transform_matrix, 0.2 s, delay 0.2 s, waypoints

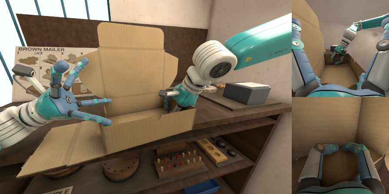R 515 -137 19, 50 19 -84, 79 -49 36, 14, tips 0 -15 121, 15 0 122, 0 12 120, -11 0 120. L 422 88 138, 16 -92 36, -77 11 63, 126, tips 0 94 108, 93 0 110, 0 -96 109, -90 0 114. Base. Head -5 21. Camera 167 -7 204, 93 -8 -35, -8 -100 0
right matrix: 0.348 0.792 0.501 0.515 0.847 -0.495 0.193 -0.137 0.401 0.357 -0.844 0.019; gripper: 0.014; thumb: 0.000 -0.015 0.121; index: 0.015 0.000 0.122; middle: 0.000 0.012 0.120; ring: -0.011 0.000 0.120
left matrix: 0.622 -0.767 0.160 0.422 0.377 0.114 -0.919 0.088 0.687 0.632 0.359 0.138; gripper: 0.126; thumb: 0.000 0.094 0.108; index: 0.093 0.000 0.110; middle: 0.000 -0.096 0.109; ring: -0.090 0.000 0.114
base: 0.000 0.000 0.000
head: -0.080 0.358

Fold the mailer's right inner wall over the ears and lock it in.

right matrix: 0.348 0.771 0.534 0.515 0.844 -0.506 0.180 -0.137 0.409 0.388 -0.826 0.029; gripper: 0.022; thumb: 0.000 -0.019 0.121; index: 0.020 0.000 0.122; middle: 0.000 0.017 0.121; ring: -0.016 0.000 0.120
left matrix: 0.618 -0.767 0.172 0.424 0.373 0.094 -0.923 0.088 0.692 0.634 0.345 0.124; index: 0.094 0.000 0.108; middle: 0.000 -0.104 0.093; ring: -0.104 0.000 0.094
base: 0.000 0.000 0.001
